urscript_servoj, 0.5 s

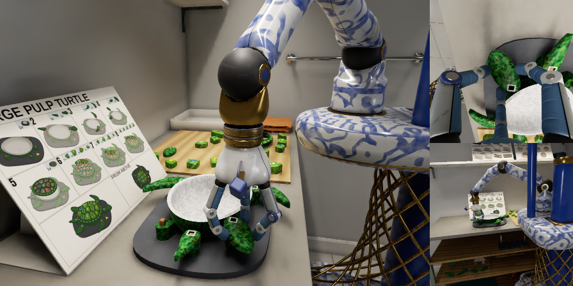R joints -60 57 3 74 -2 50 89, 326 501 869, -1 -1 -100, 90 -44 -1, 44, tips 0 -28 145, 29 16 146, -26 14 146. Torso joints 591. Base. Camera 273 927 1149, 22 -93 -29, -97 -23 -1
servoj([-1.0508, 0.9923, 0.0464, 1.2939, -0.0405, 0.8670, 1.5588])
rq_move(176)
set_thumb([0.000, -0.028, 0.145])
set_index([0.029, 0.016, 0.146])
set_middle([-0.026, 0.014, 0.146])
set_torso([0.591])
set_base([0.000, 0.000, 0.0000])

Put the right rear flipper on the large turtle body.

servoj([-1.0525, 1.0153, 0.0444, 1.2891, -0.0406, 0.8485, 1.5600])
rq_move(229)
set_thumb([0.000, -0.019, 0.142])
set_index([0.011, 0.007, 0.139])
set_middle([-0.009, 0.011, 0.140])
set_base([0.000, 0.000, 0.0002])
